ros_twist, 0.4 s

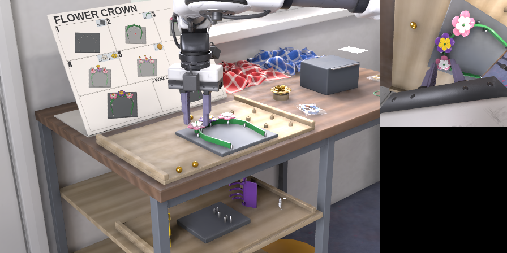R 742 25 48, 0 2 -100, -91 -41 -1, 33. Camera 6 875 469, 62 -70 -36, -76 -65 -4

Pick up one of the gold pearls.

twist: {linear: {x: -0.005, y: 0.009, z: 0.052}, angular: {x: 0.00, y: 0.00, z: 0.00}}
gripper: {position: 0.032}
